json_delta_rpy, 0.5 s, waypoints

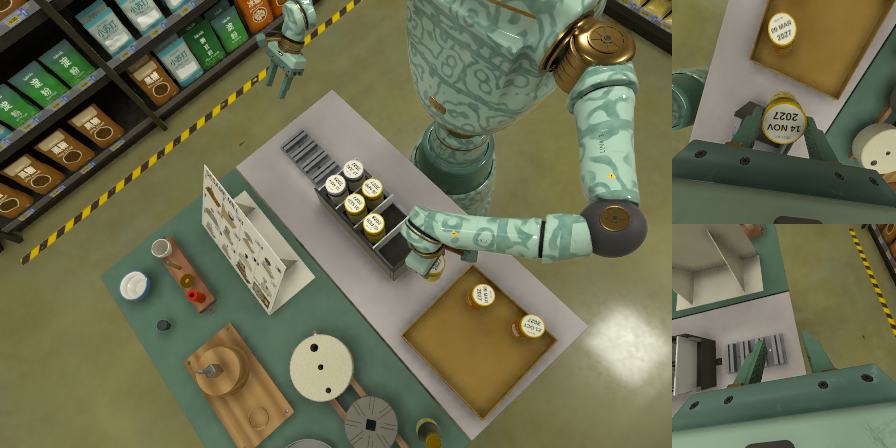R 410 -366 217, 64 0 -77, 1 -100 0, 50. L 441 287 221, -5 16 -99, 97 23 -1, 55. Base. Camera 656 395 1173, -11 -33 -94, -76 64 -13

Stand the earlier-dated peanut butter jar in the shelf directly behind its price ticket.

{"right": {"position": {"x": -0.3, "y": 0.0, "z": -0.1}}, "left": {"position": {"x": -40.1, "y": -83.3, "z": 0.5}, "rotation": {"roll": 0.3, "pitch": -0.3, "yaw": 33.4}, "grip": 0.43}, "base": {"forward": 0.1, "left": 0.0, "turn_left": 0.0}}
